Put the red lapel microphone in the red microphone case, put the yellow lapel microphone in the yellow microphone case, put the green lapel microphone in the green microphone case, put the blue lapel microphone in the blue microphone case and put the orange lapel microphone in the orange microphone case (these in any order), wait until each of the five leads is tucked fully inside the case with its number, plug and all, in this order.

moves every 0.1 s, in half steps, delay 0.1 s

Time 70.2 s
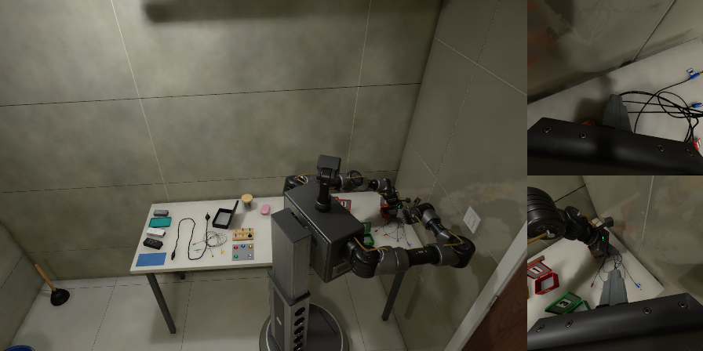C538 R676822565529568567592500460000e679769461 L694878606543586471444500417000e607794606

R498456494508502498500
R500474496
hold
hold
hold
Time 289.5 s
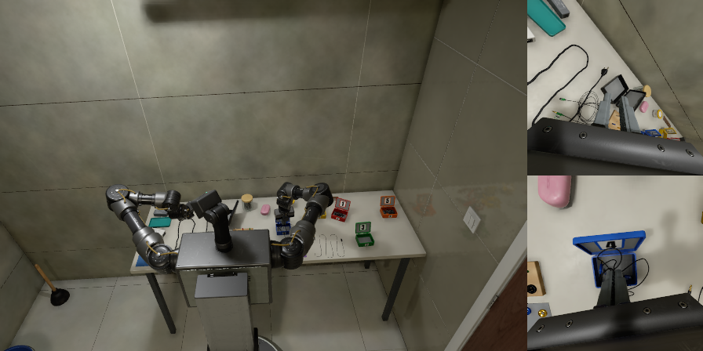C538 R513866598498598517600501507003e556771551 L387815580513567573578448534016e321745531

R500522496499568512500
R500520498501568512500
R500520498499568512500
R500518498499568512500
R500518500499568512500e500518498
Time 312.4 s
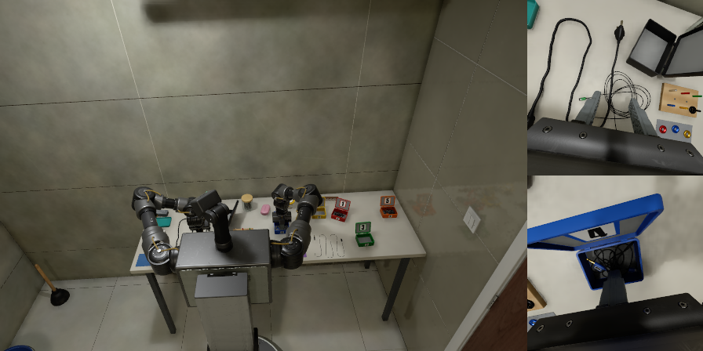C538 R510874594500600498600500501000e544774555 L396854580502588547600496503050e340763548

R500446504520500501500e537456486
R500440500524500499500
R500448496524500499500
R498470496516500501500
R500488498
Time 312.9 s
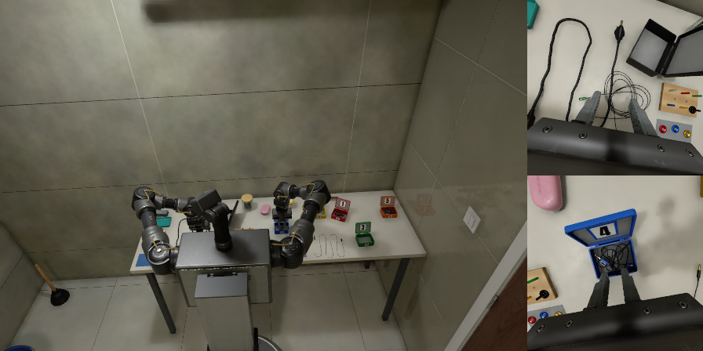C538 R510862594500599517600500501022e553765551 L396854580502588547600496503050e340763548

hold
hold
hold
hold
R500502502500500500484
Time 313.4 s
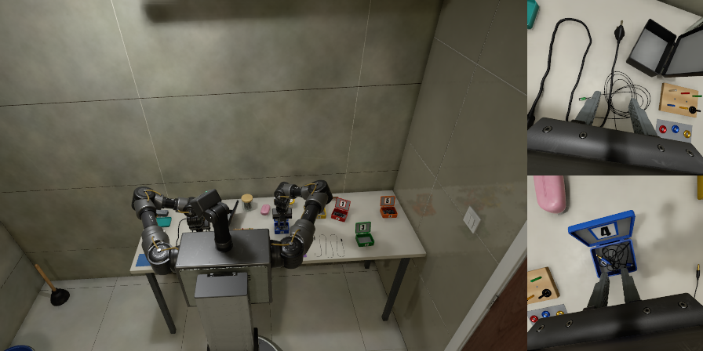C538 R510862594499599517600500501022e554765551 L396854580502588547600496503050e340763548

R501514512498500500500
R503524524496500498500
R503530528496500498500
R503532522496500500500
R503532512
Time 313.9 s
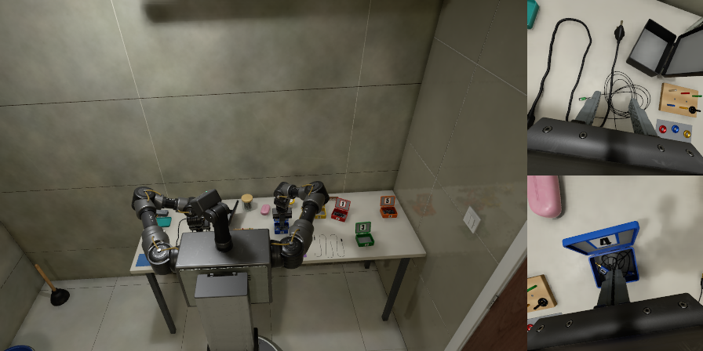C538 R510868599500599514600500501002e549769553 L396854580502588547600496503050e340763548

R500530506
R500528502
R502526502
R500526500
R500524500
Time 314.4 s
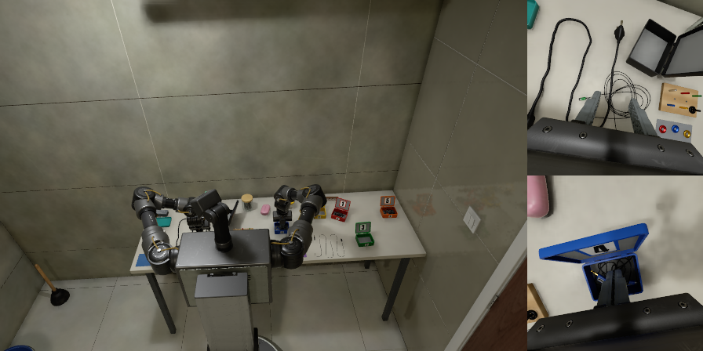C538 R510875600500599513600500501002e548775554 L396854580502588547600496503050e340763548

R500514500
R500502500
R500480500
R500460498
R498446490502500500500
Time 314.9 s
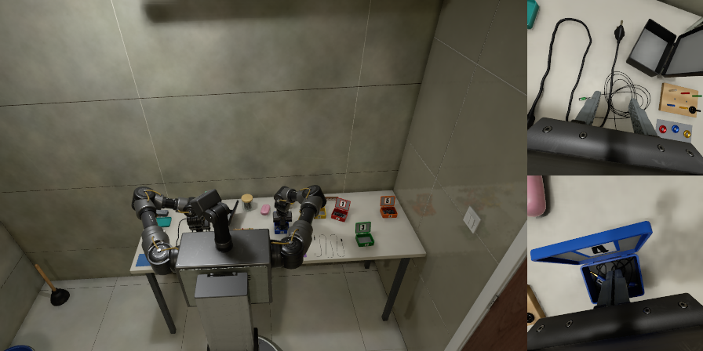C538 R510873600500599514600500501002e548773554 L396854580502588547600496503050e340763548

R497444478504500500500
R497450472504500500500
R497460472504500500500e516466491
R497478482e512476493
hold
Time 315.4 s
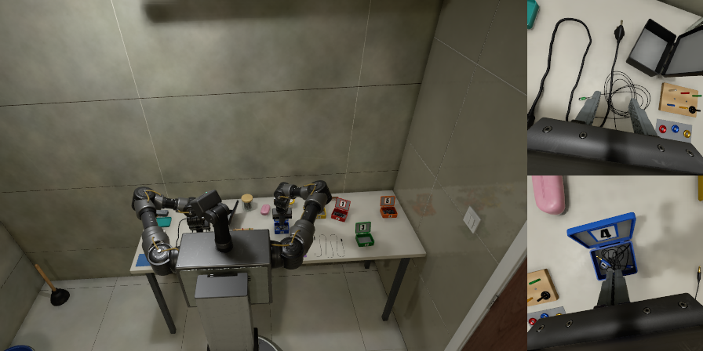C538 R510862594500598518600500501002e553765551 L396854580502588547600496503050e340764548

hold
hold
hold
hold
R494480496502498500514 L506506510492486494478
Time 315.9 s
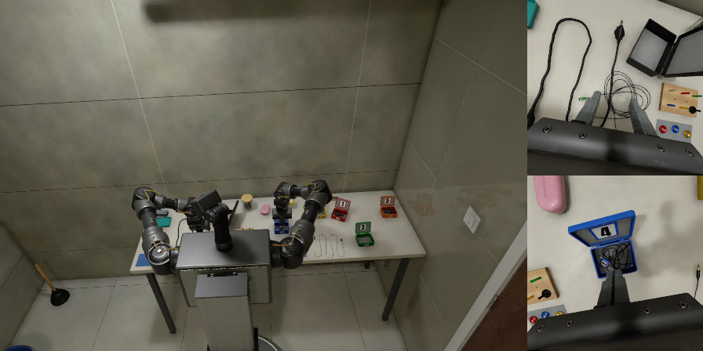C538 R510862594500599517600500501002e553765551 L396854580502588547600496503050e340763548

R486456495502496502500 L511514521481470487500
R478430495502494502500 L517524529473458483500
R470416492504490502500 L520530535469450482500
R447410485508484502500 L522536537469444484500
R427418478510478502500 L522538537469442488500
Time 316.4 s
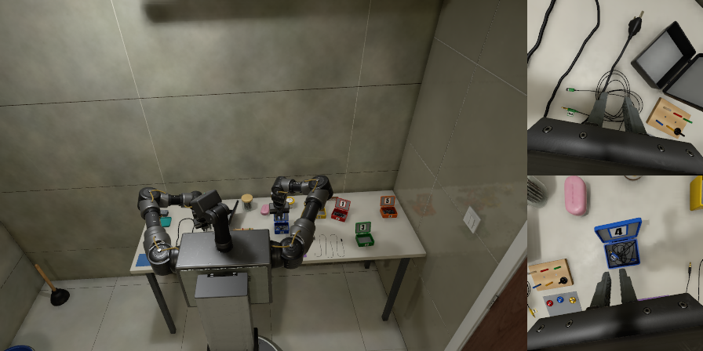C538 R502844592497598521600501509016e553755550 L400860588501597526590488542028e348768551

R406438471514472501500 L522542537467442490500
R392462467516468501500e443468517 L520542535470444493500
R384484466518466501500 L518538531476454497500
R380496464520464505500 L515532525482464499500
R382510462520464509500 L507518512490478500500
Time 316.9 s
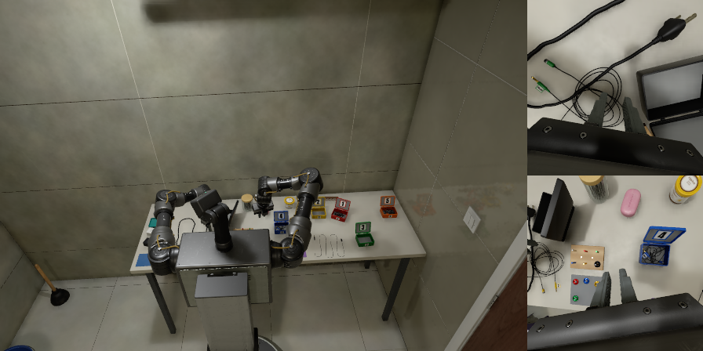C538 R474835584487593534593499537016e539748554 L405871596500600501561499579028e366777556

R386520464521466511500 L502504504498492500500
R398532465518470509500e437538521
R417540474516476507500e445540517 L498500500
R441540481514482503500
R461536488510488502500
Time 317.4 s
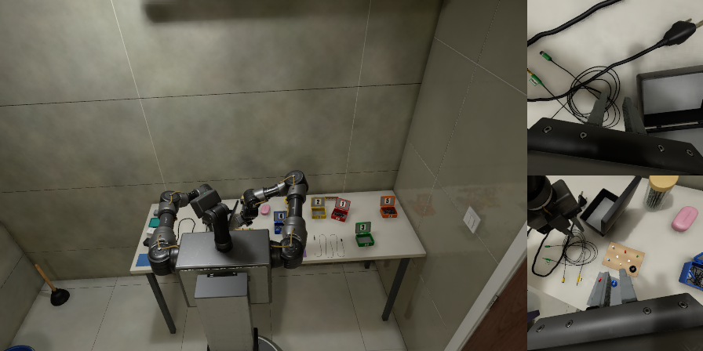C538 R450844576472586543581497559016e523757559 L406871597500600500558500581028e367778556

R482520495504494502500
hold
hold
hold
L492516498500504500505
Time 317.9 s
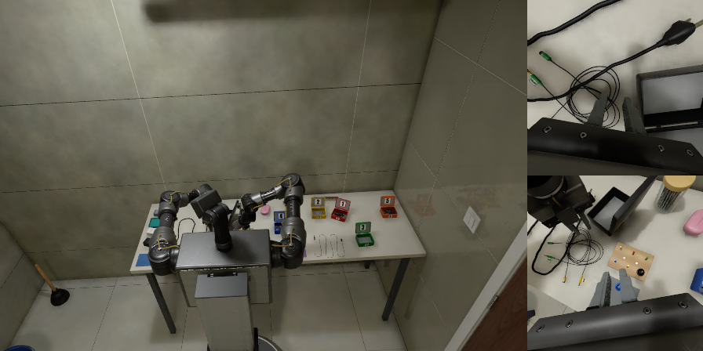C538 R448846576470585544579496561016e522760560 L406871597500600500558500581028e367778556

L486530499500508500500
L488536499
L496530500500502500500
L500520498
hold
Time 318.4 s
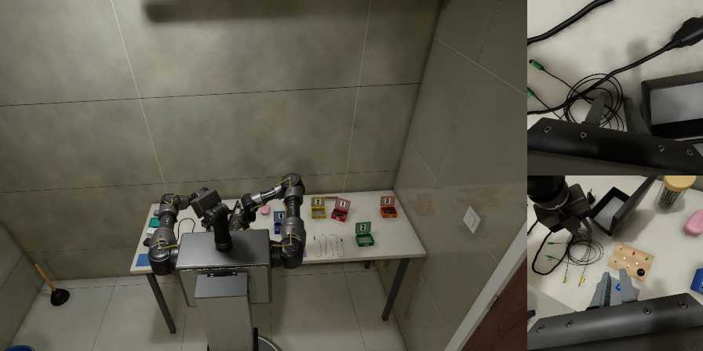C538 R448846576470585544579496561016e522760560 L404879596500600500561500579033e367783556

L500500500
L500500500
hold
L500504500
L500508500
L500508500
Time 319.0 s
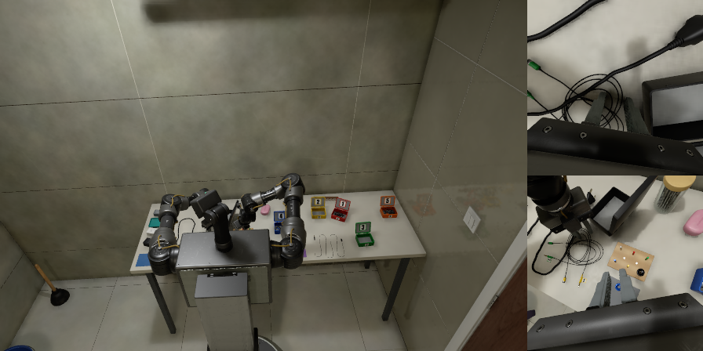C538 R448846576470585544579496561016e522760560 L404879596500600500561500579033e367783556

L500508500
L500510498
L500500500
hold
L500500500
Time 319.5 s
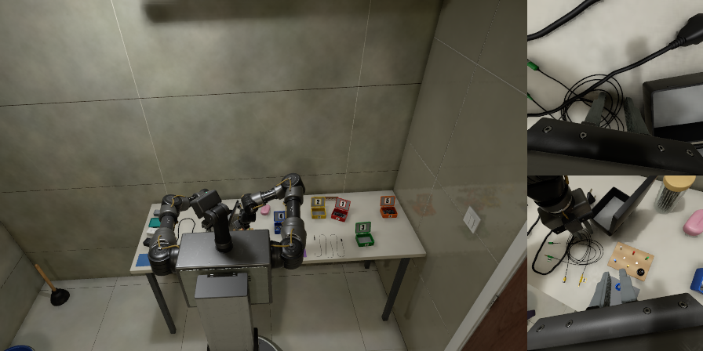C538 R448846576470585544579496561016e522760560 L404880597500600500561500579033e368784556

hold
hold
hold
L500500500500500500473
hold
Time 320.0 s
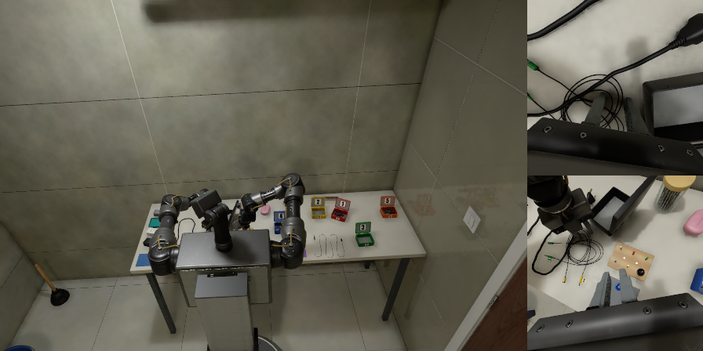C538 R448846576470585544579496561016e522760560 L404880596500600500561500579033e367784556

hold
hold
hold
hold
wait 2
L500500500500500500497
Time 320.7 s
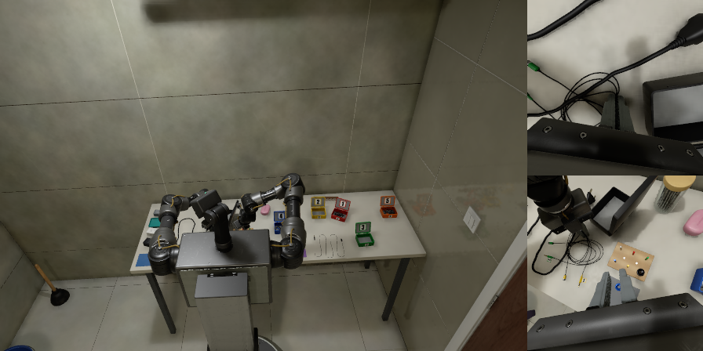C538 R448846576470585544579496561016e522760560 L404880596500600500561500579004e367784556

hold
hold
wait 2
L500500500500500500506
hold
hold
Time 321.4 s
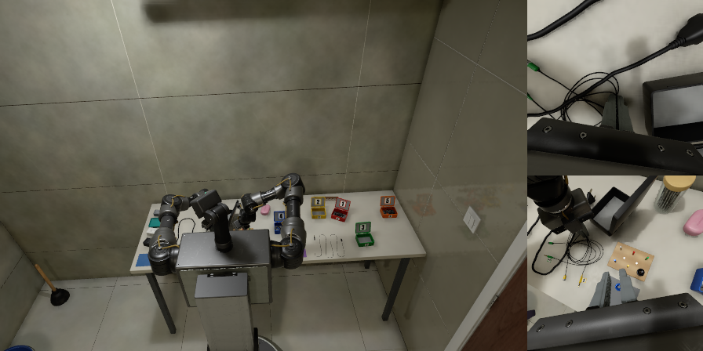C538 R448846576470585544579496561016e522760560 L404880596500600500561500579002e367784556

L500500498500500500506
hold
L500500500
hold
hold
R480506507494498494506 L498492500493500488500
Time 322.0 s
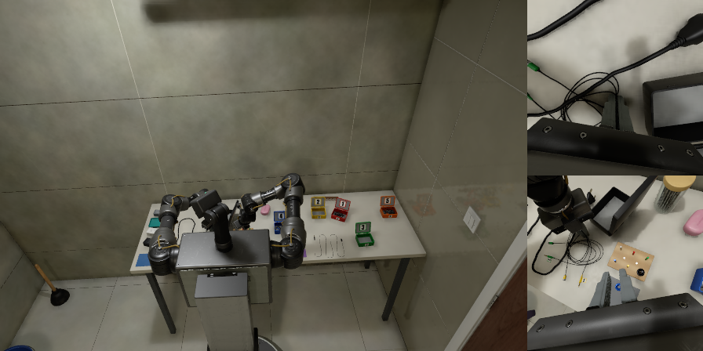C538 R448846576470585544579496561016e522760560 L404880596500600500561500579002e367784556

R461514514485494489500 L496486502487500477500
R445520519479492485500 L492488504482498467500
R441524521479492485500 L492494502480498461500
R443530523479492485500 L496496502478498459500
R449536521479492485500 L498496502476498459500
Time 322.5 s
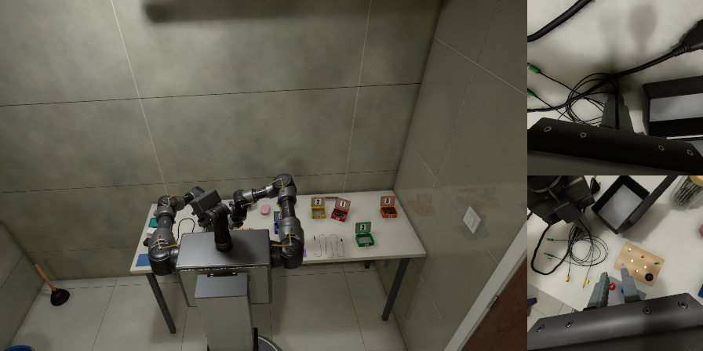C538 R436851580478593529576497566022e505762560 L402878597525596487560496580002e363786554

R455542520481492485500 L498496500476498459500
R459548520483492487500 L498496504478496459500e556532501
R463554520483494487500 L498494506482496463500
R467554518485496489500 L496492502484500469500
R473550515490496491500 L498496498489500481500
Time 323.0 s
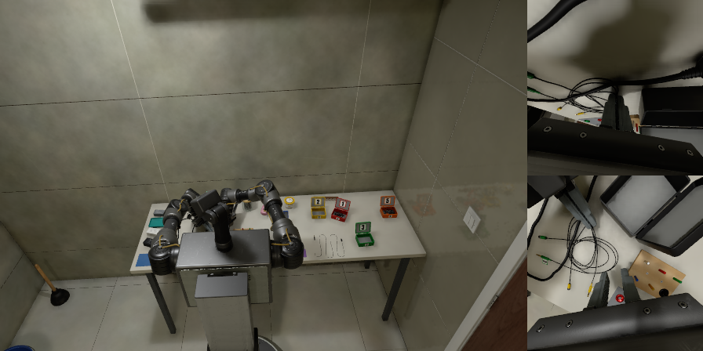C538 R425863585489599511571499571022e482771556 L402877598556578471556491582002e374795554

R479542513492496492500
R488526507
hold
R502500502 L502498500
hold
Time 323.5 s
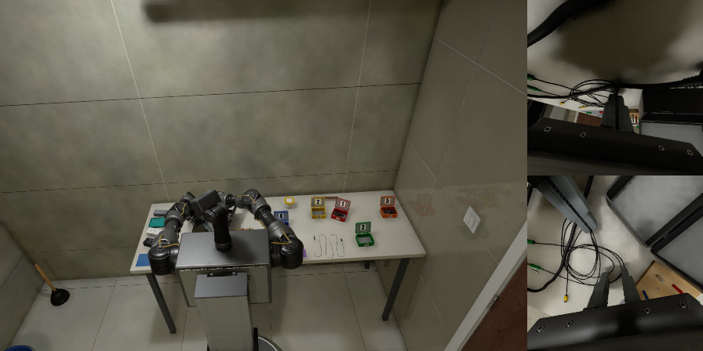C538 R421871587493600506569500572022e473777552 L401876598560573468555491583002e374797554

hold
hold
hold
hold
hold
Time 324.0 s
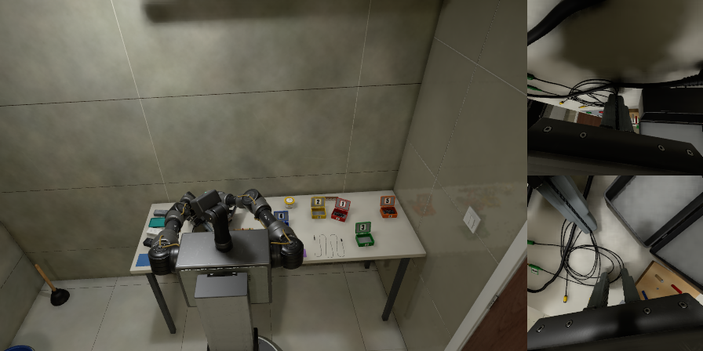C538 R421871588493600506569500572022e473777552 L402876598560573468555491583002e374797554

hold
hold
hold
hold
hold
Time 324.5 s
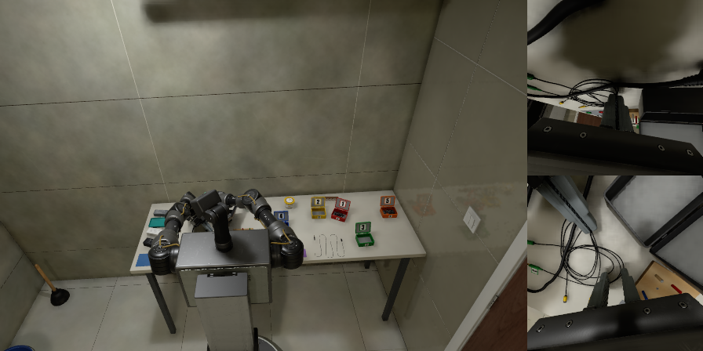C538 R422871588493600506569500572022e473777552 L402876598560573468555491583002e374796554

hold
hold
hold
R496502502500488502490
R490504502502474504500
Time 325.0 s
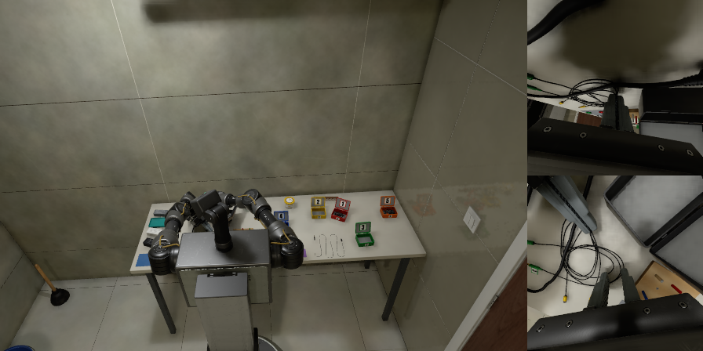C538 R421871588493600506569500573022e473777552 L402876598560573468555491583002e374796554

R486508505504462508500
R484508505506458510500
R488512505506466508500
R490516504504478504500
R494520500502488502500
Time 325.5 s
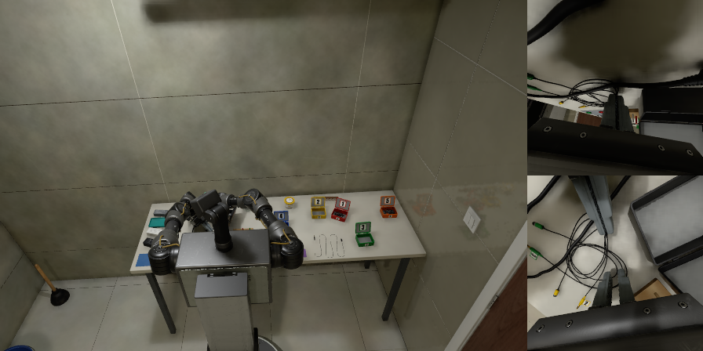C538 R418873589485599507543500590012e474778553 L402876598560573468555491583002e374796554

R498520500e500524498
R500520500
R502520500
hold
R500504500500500500510
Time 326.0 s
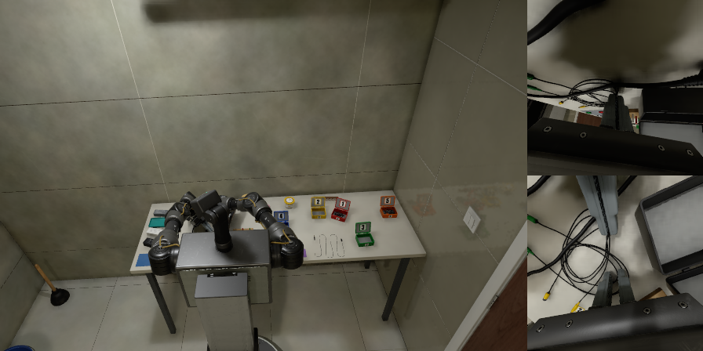C538 R418878589485599507540500592012e474782552 L402876598560573468555491583002e374796554

R500500502
R502500504
R504500506
R504500506
R502500504
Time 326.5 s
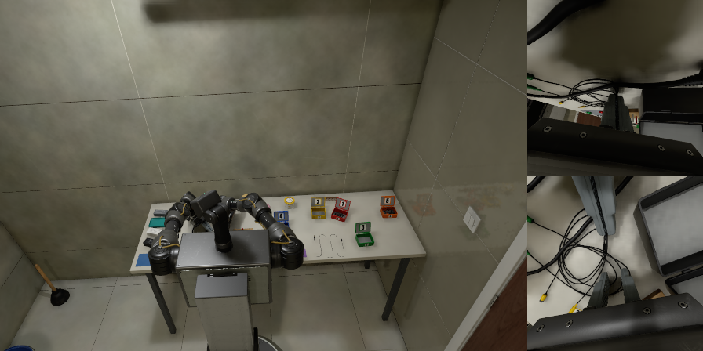C538 R418879590485599507540500592022e474783552 L402876598560573468555491583002e374797554

hold
hold
hold
hold
R502500504
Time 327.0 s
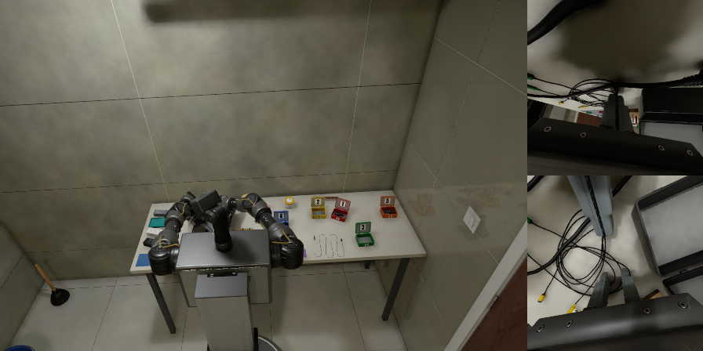C538 R418879590485599507540500592022e474783552 L402876598560573468555491583002e374797554

R502502504
R502504502
R500506500
R500506500
R500500500
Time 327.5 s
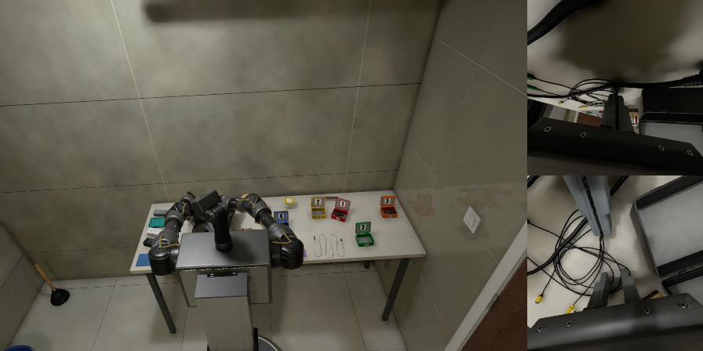C538 R419879591485599507540500591022e473783551 L402876598560573468555491583002e374796554

hold
hold
hold
hold
hold
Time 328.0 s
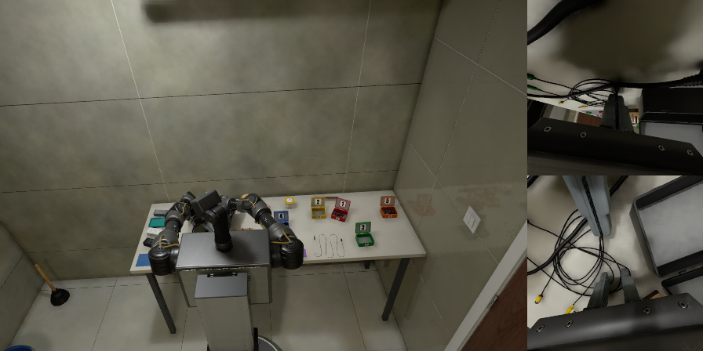C538 R419879591485599507540500592022e473783551 L402876598560573468555491583002e374797554

hold
R500500500500500500484
hold
hold
hold
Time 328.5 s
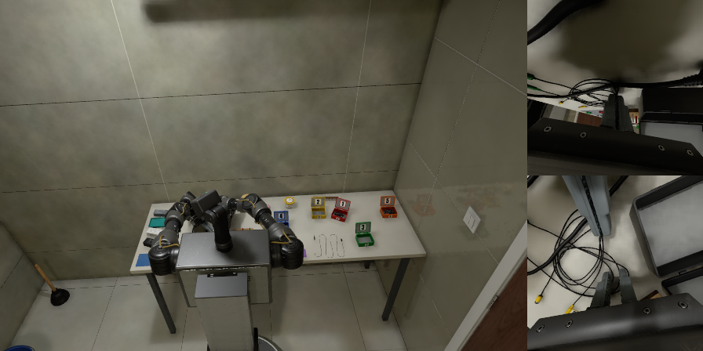C538 R419879591485599507540500591003e473783551 L402876598560573468555491583002e374797554

hold
hold
R500500500500500500497
hold
hold
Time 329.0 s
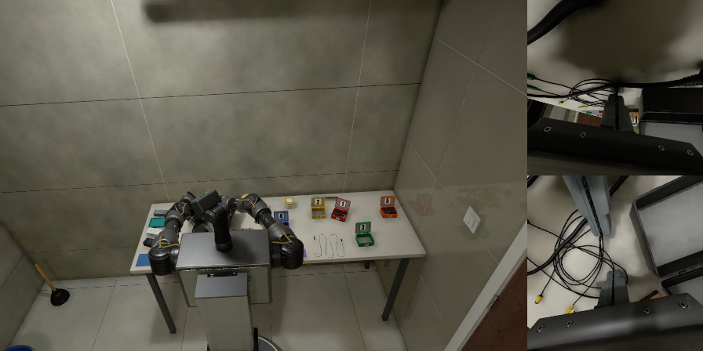C538 R419879591485599507540500591001e473783551 L402876598560573468555491583002e374796554

hold
R502488496
R506474494500502502500
R514468491504504504500
R519470483506504506500
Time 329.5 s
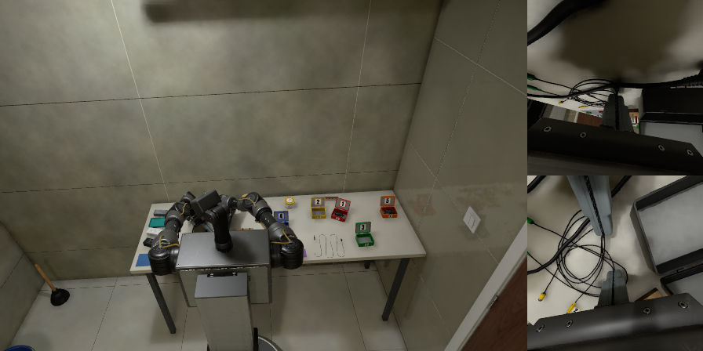C538 R419876590484598508541500591001e478779554 L401876598560573468555491583002e374797554

R525470479508504508500
R527468477508506508500
R527468477508508508500
R527468475510508509500
R527466477510508509500
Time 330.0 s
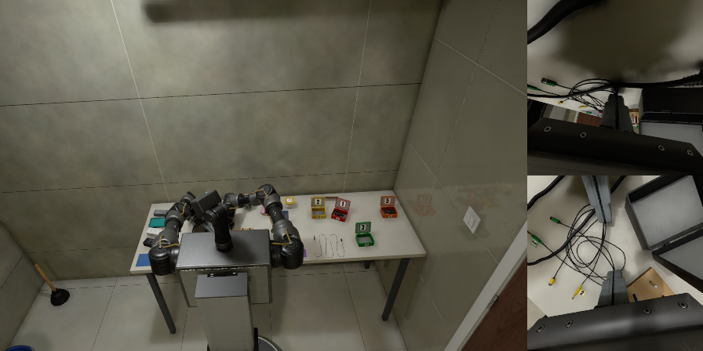C538 R426868585478596517546495588001e496773559 L402876598560573468555491583002e374797554

R525462477510508509500
R525460479508510508500
R523458479508510508500
R523456479510510507500
R523456479510510509500
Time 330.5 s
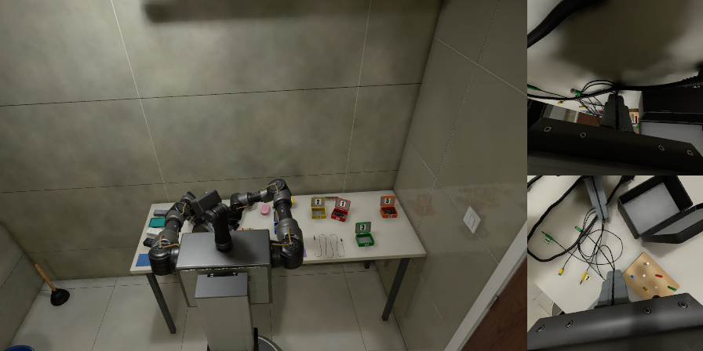C538 R432858579473592528554491584001e508766561 L402876598560573468555491583002e374797554

R521460481508510510500
R519466483506510508500
R512480491
R504492496
hold
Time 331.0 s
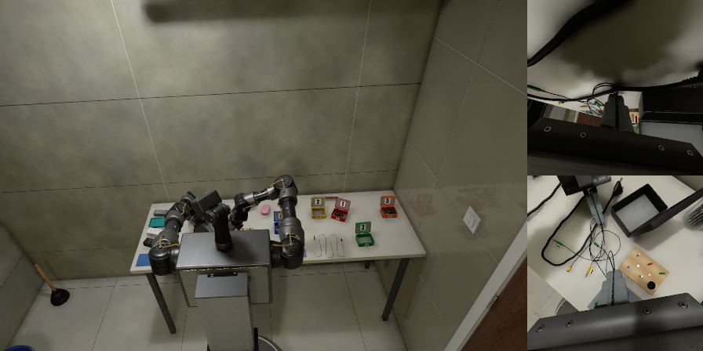C538 R437849575469588536561489579001e513762561 L402876598560573468555491583002e374797554

hold
hold
hold
hold
hold
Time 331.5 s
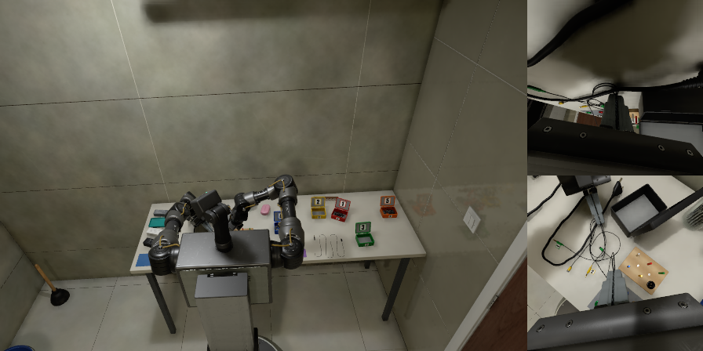C538 R437849575469588535561489579001e513762561 L402876598560573468555491583002e374797554

hold
hold
hold
hold
hold
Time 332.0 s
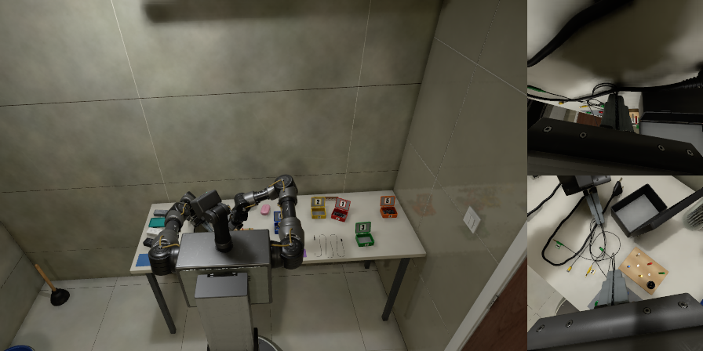C538 R437849575469588535561489579001e513762561 L402876598560573468555491583002e374797554

hold
hold
R500500500
hold
hold
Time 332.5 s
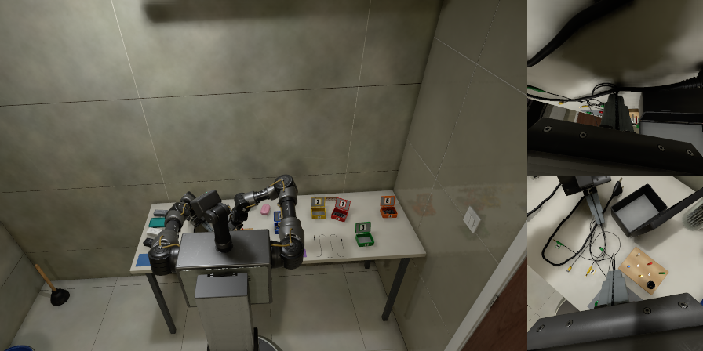C538 R437849575469588535561489579001e513762561 L402876598560573468555491583002e374797554

hold
hold
hold
hold
hold
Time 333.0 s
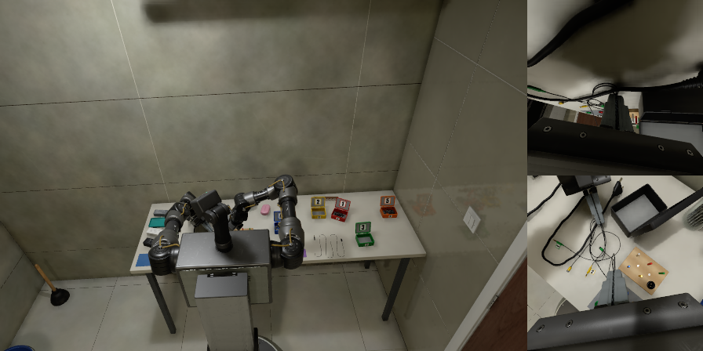C538 R437849575469588535561489579001e513762561 L402876598560573468555491583002e374797554

hold
hold
hold
hold
hold
